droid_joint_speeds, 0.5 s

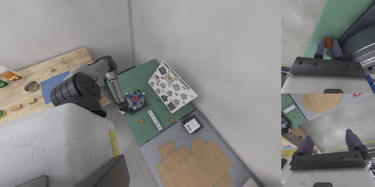R joints 13 122 6 122 128 -89 30, 318 -408 697, 0 0 -100, 0 -100 0, 94. L joints 20 57 -102 108 12 -50 -151, 126 304 26, 0 0 -100, 86 51 0, 23. Torso joints 652. Base. Head 70 66. Camera 180 56 917, 14 38 -91, 94 -34 0

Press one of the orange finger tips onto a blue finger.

[0.00, 0.00, 0.00, 0.00, 0.00, 0.00, 0.00, 0.00, 0.04, 0.11, 0.00, 0.21, 0.02, -0.11, -0.01, 0.89, 0.000, 0.000, 0.000, 0.000, 0.00, 0.00]
